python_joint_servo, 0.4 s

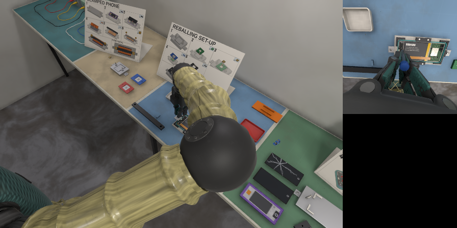R joints 136 41 27 103 -59 -59 -115, 736 -339 97, 0 0 -100, -51 -86 0, 8. Torso joints 546. Base. Camera 218 -550 856, 52 26 -81, 44 -90 -1
arm.servo_j([2.381, 0.716, 0.467, 1.806, -1.031, -1.027, -2.001])
arm.gripper.move(0.008)
torso.move(0.546)
base.move(0.000, 0.000, 0.000)

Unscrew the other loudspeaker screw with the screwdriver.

arm.servo_j([2.366, 0.754, 0.502, 1.808, -1.072, -1.058, -2.299])
arm.gripper.move(0.006)
